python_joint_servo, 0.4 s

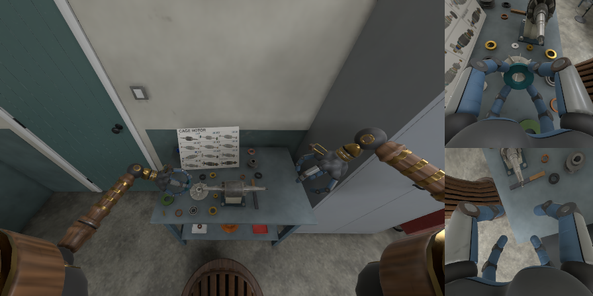R joints 91 76 -92 120 99 -83 95, 496 -397 286, 0 42 -91, 38 -84 -39, 90, tips 0 -55 179, 55 0 179, 0 55 179, -54 0 179. L joints 82 44 -98 94 99 -73 61, 577 221 90, 3 -83 -56, -58 -47 66, 61, tips 0 40 178, 40 0 178, 0 -41 178, -40 0 178. Torso joints 469. Base. Head 0 46. Camera 116 -1 895, 69 0 -72, 0 -100 0
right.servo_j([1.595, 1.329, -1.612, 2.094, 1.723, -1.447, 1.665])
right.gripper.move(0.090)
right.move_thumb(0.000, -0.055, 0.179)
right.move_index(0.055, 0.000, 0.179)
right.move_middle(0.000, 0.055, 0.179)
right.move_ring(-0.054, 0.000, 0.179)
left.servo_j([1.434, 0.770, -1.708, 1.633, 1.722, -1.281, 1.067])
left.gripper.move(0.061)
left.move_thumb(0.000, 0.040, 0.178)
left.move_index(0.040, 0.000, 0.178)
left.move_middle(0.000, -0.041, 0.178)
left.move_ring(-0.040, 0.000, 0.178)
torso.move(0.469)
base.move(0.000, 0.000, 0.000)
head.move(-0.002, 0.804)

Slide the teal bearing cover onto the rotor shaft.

right.servo_j([1.595, 1.329, -1.613, 2.094, 1.721, -1.446, 1.664])
left.servo_j([1.481, 0.645, -1.688, 1.535, 1.912, -1.371, 0.886])
left.gripper.move(0.046)
left.move_thumb(0.000, 0.018, 0.168)
left.move_index(0.010, 0.000, 0.164)
left.move_middle(0.000, -0.010, 0.164)
left.move_ring(-0.010, 0.001, 0.163)
torso.move(0.470)
head.move(-0.004, 0.807)
